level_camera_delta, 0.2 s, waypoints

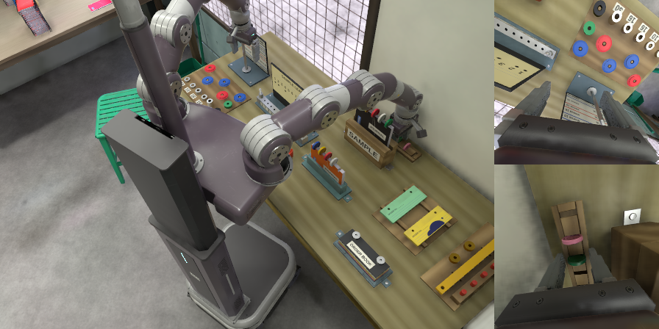R 419 1212 937, 5 100 3, -81 6 -59, 46. L -121 1051 1287, 0 100 0, -80 0 61, 94. Base. Camera 1239, -9 81 58, 99 11 0

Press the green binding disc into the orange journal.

R500499500500500500460 L500500500 B500500500
